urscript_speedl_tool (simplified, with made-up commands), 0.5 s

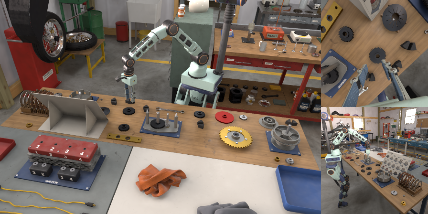R -186 979 1491, 1 100 1, -72 0 70, 50. Base. Camera 1111, 2 58 82, 100 -3 0

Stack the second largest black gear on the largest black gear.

speedl(in_tool([0.005, 0.021, 0.084, 0.00, 0.00, 0.00]), a=5)
rq_move(162)
set_base([0.000, 0.000, 0.000])
